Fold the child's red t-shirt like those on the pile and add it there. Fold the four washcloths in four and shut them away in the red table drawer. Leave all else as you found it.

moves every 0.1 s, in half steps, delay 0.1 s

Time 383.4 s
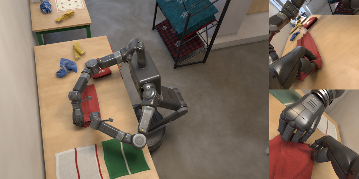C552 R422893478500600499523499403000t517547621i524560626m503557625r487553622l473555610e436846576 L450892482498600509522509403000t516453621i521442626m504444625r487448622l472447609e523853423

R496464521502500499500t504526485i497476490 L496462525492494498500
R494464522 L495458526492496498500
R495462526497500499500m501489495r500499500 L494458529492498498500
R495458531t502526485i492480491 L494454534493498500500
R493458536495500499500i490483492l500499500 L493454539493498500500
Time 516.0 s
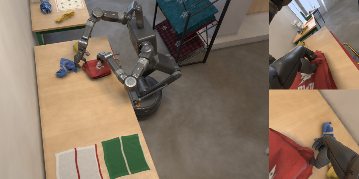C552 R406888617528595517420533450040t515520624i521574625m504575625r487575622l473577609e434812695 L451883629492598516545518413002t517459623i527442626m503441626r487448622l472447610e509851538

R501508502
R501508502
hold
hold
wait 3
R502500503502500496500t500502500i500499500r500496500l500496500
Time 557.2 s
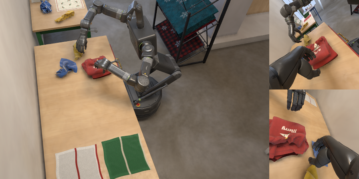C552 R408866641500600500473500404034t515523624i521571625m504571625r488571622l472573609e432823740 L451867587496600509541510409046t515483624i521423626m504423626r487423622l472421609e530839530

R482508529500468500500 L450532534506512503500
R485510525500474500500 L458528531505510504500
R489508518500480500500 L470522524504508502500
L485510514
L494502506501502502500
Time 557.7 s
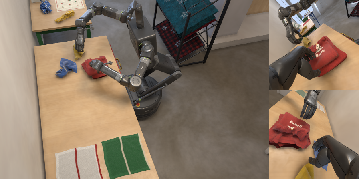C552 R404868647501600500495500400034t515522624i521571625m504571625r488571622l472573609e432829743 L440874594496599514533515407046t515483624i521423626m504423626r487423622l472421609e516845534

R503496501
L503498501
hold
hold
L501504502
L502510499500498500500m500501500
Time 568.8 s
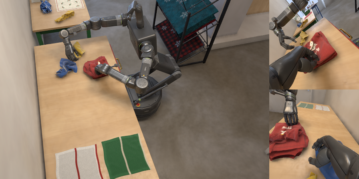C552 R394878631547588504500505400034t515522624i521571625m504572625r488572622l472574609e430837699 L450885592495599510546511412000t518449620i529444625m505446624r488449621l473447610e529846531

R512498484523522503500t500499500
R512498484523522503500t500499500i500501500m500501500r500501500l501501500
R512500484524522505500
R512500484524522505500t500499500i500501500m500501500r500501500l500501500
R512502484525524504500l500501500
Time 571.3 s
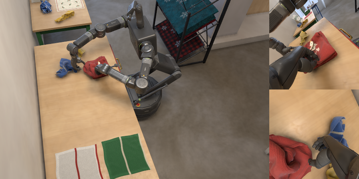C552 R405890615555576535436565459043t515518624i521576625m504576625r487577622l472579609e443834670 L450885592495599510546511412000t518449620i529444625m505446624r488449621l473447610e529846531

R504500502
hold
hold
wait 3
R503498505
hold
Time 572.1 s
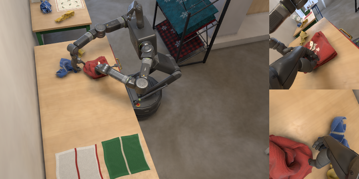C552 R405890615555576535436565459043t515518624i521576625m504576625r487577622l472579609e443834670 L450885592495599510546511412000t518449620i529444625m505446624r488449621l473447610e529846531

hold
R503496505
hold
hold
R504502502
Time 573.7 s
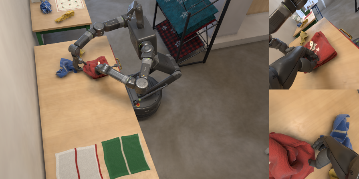C552 R409892617555575536437566459046t515516624i521577625m504577625r487578622l472579609e438834677 L450885593495599510546511412000t518449620i529444625m505446624r488449621l473447610e529846531

R513496506502502496500t500502500i500498500m500498500r500498500l500498500
Rt501508499i500496500r500494500l500494500
R502496503500500500500t502518497i500491499m500495499
R499494503498500501500t503530492i500485497m500491498r500495500l500495500
R497494502t503536487i499481495m500488497r500496500l500496500
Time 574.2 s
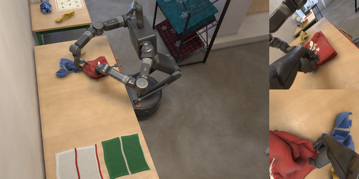C552 R410892617557573537438568461037t515522624i521573625m504575625r487573622l472575609e438834678 L450885592495599510546511412000t518449620i529444625m505446624r488449621l473447610e529846531

R496496500498500504500t503532488i499485496m500490498r500495500l500495500
R494500501t502523491i500491498m500493499r500494500l500495500
R494500501t502516494m500496500r500494500l500494500
R492500502t501514495i500494499m500497500r500494500l501494500
R492500502499500503500t501510497r500495500l501494500
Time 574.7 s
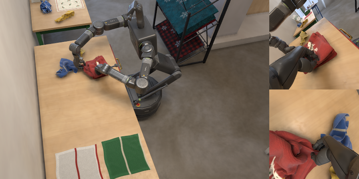C552 R409890617556575536437566460003t516542620i521558622m504561623r487565622l472568609e438833677 L450885593495599510546511412000t518449620i529444625m505446624r488449621l473447610e529846531

R492498502498500504500t501512496i500494499m500497500r500496500
R492498502496500505500t501515494i500492498m500496500r500497500l500497500
R490496503498500504500t502519491i500489496m501495499r500497500l500498500
R492496502498498504500t503523488i499485494m501494498r500497500l500497500
R495496503499498505500t503521490i499485495r500497500
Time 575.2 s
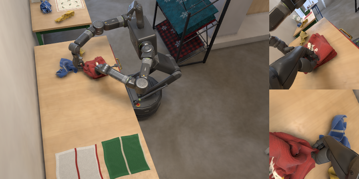C552 R407889617554576534436564459000t516545620i521558624m504557623r487559622l473561609e438832677 L450885593495599510546511412000t518449620i529444625m505446624r488449621l473447610e529846531

Rt502518491i499486495m500496499l500498500
Rt502516492i499486495r500498500l500498500
Rt501512495i499488496m500497500r500498500l500497500
Rt501510496i499489497m500498500
hold
Rt501514494i499487496m500496499r500498500l500499500
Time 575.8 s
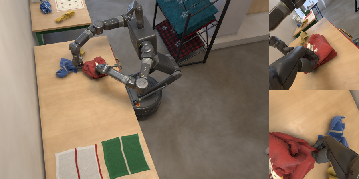C552 R407889617552578535435563458000t516545621i521558625m504555624r487555622l473556609e438832678 L450885592495599510546511412000t518449620i529444625m505446624r488449621l473447610e529846531

Rt502516493i499486495
Rt503520490i499484493m500494498l500499500
Rt504526485i499480491m500492496r500499500l500499500
Rt504527485i499479491r500499500l500499500
Rl500499500
Rt503526485m501493497r500499500l500499500
Rt502526485r500499500l500498500
Rm501492497
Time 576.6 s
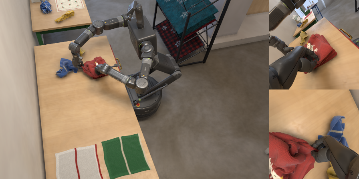C552 R407889617552578535435563458000t518548621i527557625m504553623r487552622l472554609e438832678 L450885592495599510546511412000t518449620i529444625m505446624r488449621l473447610e529846531

Rr500499500
Rt502526484i493479491r500499500
Rt502527484
Ri495478490
Ri502476489m501492496r500499500
Ri501475489l500499500
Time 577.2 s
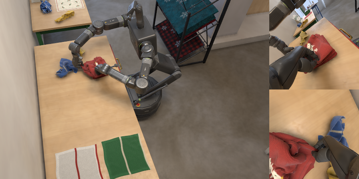C552 R407889617552578535435563458000t517549621i521560626m504553624r487550622l472552609e438832678 L450885592495599510546511412000t518449620i529444625m505446624r488449621l473447610e529846531

hold
hold
R502494503498500504500
R503488505493500508500
R504480507488502516500
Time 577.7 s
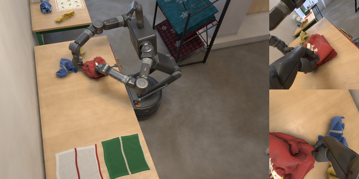C552 R407889617551580533433561457000t517549621i520560626m504552624r487550622l472551609e436831681 L450885592495599510546511412000t518449620i529444625m505446624r488449621l473447610e529846531

R505478509486502520500
R508476509485502522500
R511480510485502522500
R512480512484500523500
R514484513485500525500
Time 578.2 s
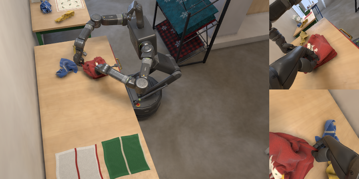C552 R408885618535591523423542451000t517549621i520560626m504552624r487550622l472551609e431825696 L450885592495599510546511412000t518449620i529444625m505446624r488449621l473447610e529846531

R515484514483500526500
R518486515483500526500
R515488514485500522500
R514492513488500516500
R508496507493500508500
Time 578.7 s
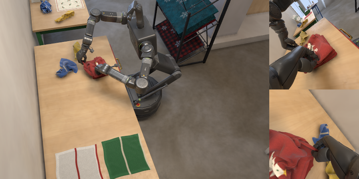C552 R411882620516598511417519448000t517549621i520560626m504552624r487550622l472551609e430821708 L450885593495599510546511412000t518449620i529444625m505446624r488449621l473447610e529846531

hold
hold
hold
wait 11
R502498503496500505500
R506498506494500510500
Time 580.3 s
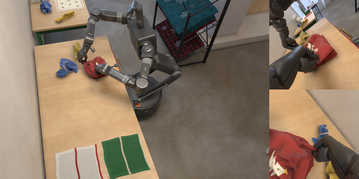C552 R411882620515598509417518447000t517549621i520560626m504552624r487550622l472551609e430821709 L450885592495599510546511412000t518449620i529444625m505446624r488449621l473447610e529846531

R510498508490500515500
R513498511486500520500
R516500512485500522500
R514500513485500522500
R515500510485500522500
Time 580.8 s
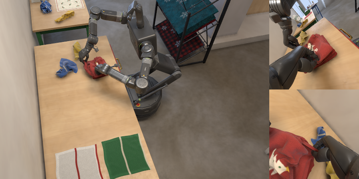C552 R413883622500600500416500446000t517549621i520560626m504552624r487550622l472551609e429821715 L450885593495599510546511412000t518449620i529444625m505446624r488449621l473447610e529846531

R515502510485500522500e498506517
R515504510485500522500e499506514
R514506513485500522500
R514506513485500522500
R516508512485500522500
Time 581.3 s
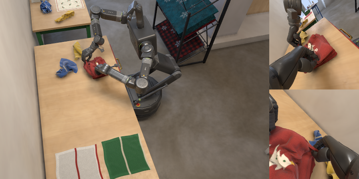C552 R415883623481597488418477448000t517549621i520560626m504552624r487550622l472551609e429824719 L450885592495599510546511412000t518449620i529444625m505446624r488449621l473447610e529846531

R515508510485500522500
R515508510485500522500
R513508511485500522500
R513508511487500521500e498526501
R512508509489500518500e499520498
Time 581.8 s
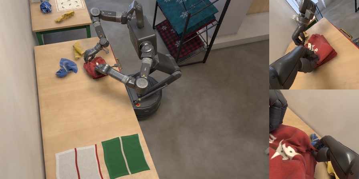C552 R418885625464591477423458451000t517549621i520560626m504552624r487550622l472551609e428830720 L450885592495599510546511412000t518449620i529444625m505446624r488449621l473447610e529846531

R511504507492500514500e500518496
R506502506495500507500e501514497
R502500503498500504500e499504498
hold
hold
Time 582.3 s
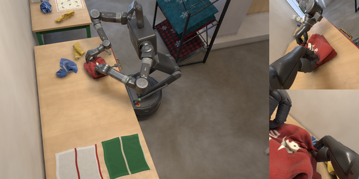C552 R419887626456585472428447455000t517549621i519560626m504552624r487550622l472551609e428834720 L450885592495599510546511412000t518449620i529444625m505446624r488449621l473447610e529846531

hold
R502498503503500494500t503523487i500477491m500493497l500501500
R503498505508500486500t501510496i501485495m500498499r500504500l500504500
R502496503512500484500t499492502i501496498m500505500r500508500l500507500
R502496503512500484500t498488504i501497499m500505501
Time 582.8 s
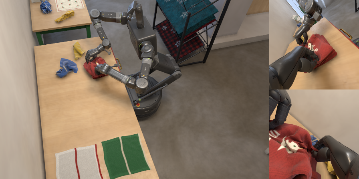C552 R419887626459587474426451453000t517549621i520560627m504552624r487550622l472553609e428832720 L450885592495599510546511412000t518449620i529444625m505446624r488449621l473447610e529846531

R504496502511500482500t497480503i500502498m500511501r500508499l500507500
R505496504511500482500t498486502i500501499m500505501r500504500
R505498504512500481500t498482501i500506499m500506500r500507500l500507500e502476499
R505498504513500479500t499485502i500503501m500502500r500504500
R504498502515500478500t499482502i500505501m500504500r500505500l500506500
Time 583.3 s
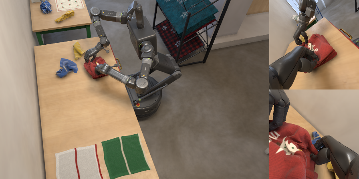C552 R420886627472594482420467449011t515535623i521561625m504562625r487561622l472562609e428828721 L450885592495599510546511412000t518449620i529444625m505446624r488449621l473447610e529846531

R504498502515500478500t499483501i500504500m500504500r500504500l500504500
R505498501515500478500t500485501i500504500m500504500r500504500l500504500
R505496501513500479500t500488500r500503500
R505494501513500479500t500491500i500503500m500503500r500503500l500503500
R504492502513500479500t500494500i500504500m500504500r500504500l500504500e503480489
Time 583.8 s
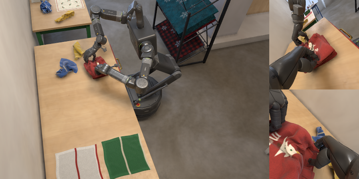C552 R422886627491599494416489447035t514517624i521567625m504567625r487568621l472570609e429823719 L450885592495599510546511412000t518449620i529444625m505446624r488449621l473447610e529846531

R506490503513500479500t500501500i500503500
R508490502512500481500t501506500i500503500m500503500r500503500l501504500
R511490503512500481500t501505500i500499500m500499500r500501500l501501500
R509492504512500481500t501505500i500497500r500497500l500497500
R509492504513500479500t500503500i500498500m500499500r500498500l500498500
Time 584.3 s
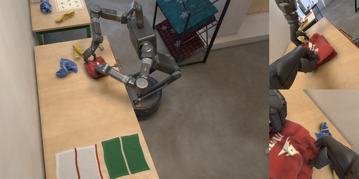C552 R424884628508600505416510447039t515517624i521572625m504572625r487572622l473575609e429819716 L450885592495599510546511412000t518449620i529444625m505446624r488449621l473447610e529846531

R509494504512500481500t500501500i500502500m500503500r500502500l500502500
R512494505510500485500i500505500m500505500r500505500l500505500
R513496506507500492500i500505500
R512496509503500494500t500499500m500503500r500503500l500503500
R512498509501500495500t500498500i500502500r500502500l500503500
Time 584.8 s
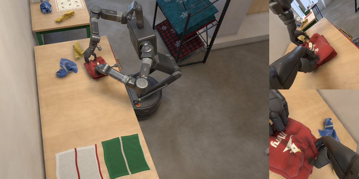C552 R427883629523596515419527449040t515519624i521574625m504575625r487575622l472577610e430819714 L450885592495599510546511412000t518449620i529444625m505446624r488449621l473447610e529846531

R512498509503500494500r500502500
R512498509504500495500i500501500
R508498507
hold
hold
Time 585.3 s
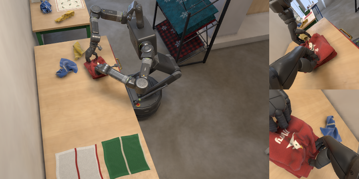C552 R429883630526595517420531449044t515517624i521576625m504576625r487577622l472579610e429819714 L450885592495599510546511412000t518449620i529444625m505446624r488449621l473447610e529846531

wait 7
R498496501
R493496500
R491492501498498501500
R493486500496494505500i500499500r500499500l500499500
R496474505493490508500
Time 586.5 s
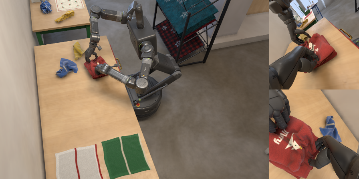C552 R428883630526595516420530448044t515517624i521576625m504576625r487577622l472579610e430819714 L450885592495599510546511412000t518449620i529444625m505446624r488449621l473447610e529846531

R498464508491486512500t500501500r500498500e504480523
R498462513489484513500m500499500r500499500
R499466514487480514500m501500500r500499500l500499500
R499474519488478512500t500504500i500497500m500499500r500495500l500494500
R501480522487474510500t500501500i500499500m500499500r500499500l500499500
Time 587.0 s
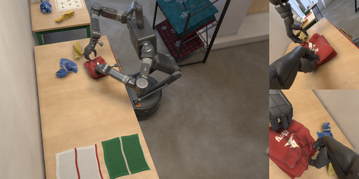C552 R427876631515598512424519438042t515518624i521576625m504575625r487575622l472578610e430816720 L450885592495599510546511412000t518449620i529444625m505446624r488449621l473447610e529846531

R505484525489472509500t500505500i500497500m500498500r500495500l500495500
R507488528488470507500t500499500i500499500m501500500r500501500l500501500
R509488532488470507500t500499500i499500500m500499500r500502500
R512490537488470507500t500499500i500501500r500502500
R514490540489470509500r500501500e516510567
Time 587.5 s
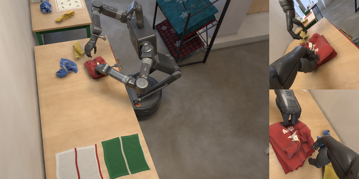C552 R427872637506600504440507420038t515520624i521573625m504574625r487573622l472575610e431818734 L450885592495599510546511412000t518449620i529444625m505446624r488449621l473447610e529846531

R516492544490470506500i500499500
R518492547490470506500t500505500i500497500m500499500
R518496547490472506500t500501500i500499500r500499500l500499500
R517496541490476506500
R514496531491482505500
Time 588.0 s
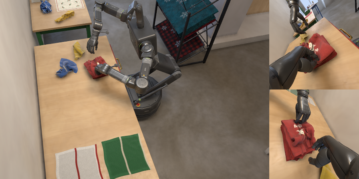C552 R431871648498600494464494407035t515522624i521572625m504573625r487573622l472575610e438823753 L450885593495599510546511412000t518449620i529444625m505446624r488449621l473447610e529846531

R508498518
hold
hold
hold
hold
R506498499500506500500
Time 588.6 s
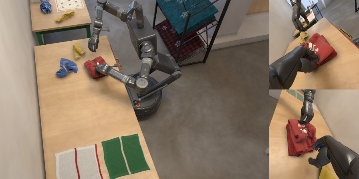C552 R432871651497600492470491405036t515521624i521572625m504573625r487573622l472575610e439824757 L450885593495599510546511412000t518449620i529444625m505446624r488449621l473447610e529846531

R510498494500514500500
R516498488500524500500
R521498485500530500500i500499500
R523498484500534500500m500499500e485480462
R522498482500534500500e484478456
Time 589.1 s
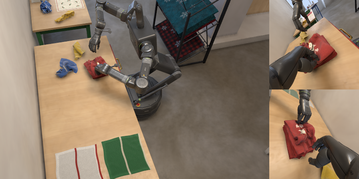C552 R435871649497600492457491410036t515521624i521572625m504573625r487573622l472575610e437823753 L450885593495599510546511412000t518449620i529444625m505446624r488449621l473447610e529846531

R520500483501534502500e481486448
R520500483500534500500e481490448
R520500486498534501500t500501500
R518498487498536501500
R518500487500536500500
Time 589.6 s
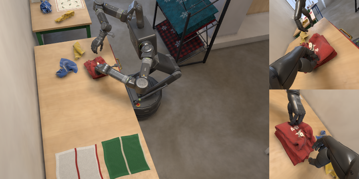C552 R440871644494600493431491428035t515522624i521571625m504572625r487573622l472575610e433819739 L450885593495599510546511412000t518449620i529444625m505446624r488449621l473447610e529846531

R517500485500534500500r500499500
R515502486500534500500
R514502487500534500500
R513502490500534500500e498484434
R513502490501534502500i500499500l500499500
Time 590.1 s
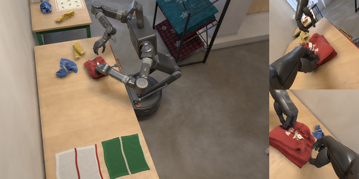C552 R443872641492600495414491449035t515522624i521571625m504572625r487572622l472575610e430817726 L450885592495599510546511412000t518449620i529444625m505446624r488449621l473447610e529846531

R513502490501534502500m500499500
R510504489500534500500
R508504490500534500500e509484439
R508504490500534500500e514470441
R507502492500530500500t500501500e515472450
